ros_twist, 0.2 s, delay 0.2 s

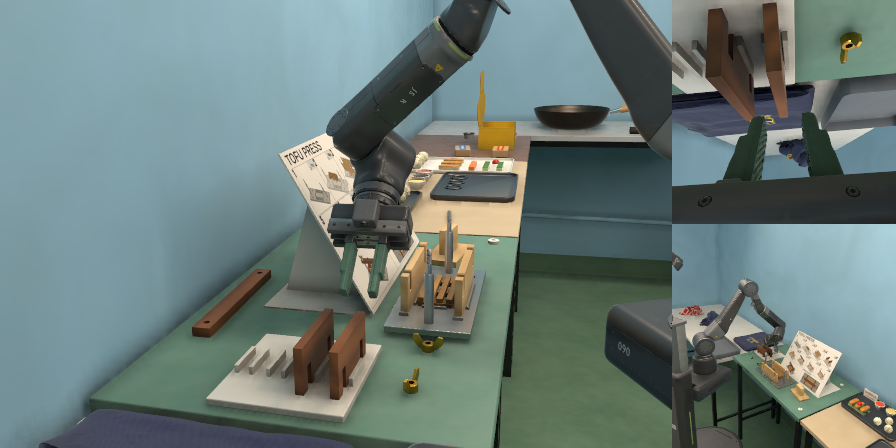R 515 -160 117, 34 67 -66, -89 46 1, 28. Base. Camera 698 679 438, -17 -95 -26, -98 19 -3

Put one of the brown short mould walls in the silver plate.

twist: {linear: {x: 0.002, y: 0.004, z: -0.003}, angular: {x: 0.01, y: -0.01, z: 0.00}}
gripper: {position: 0.028}
cmd_vel: {linear: {x: 0.000, y: 0.000}, angular: {z: 0.00}}
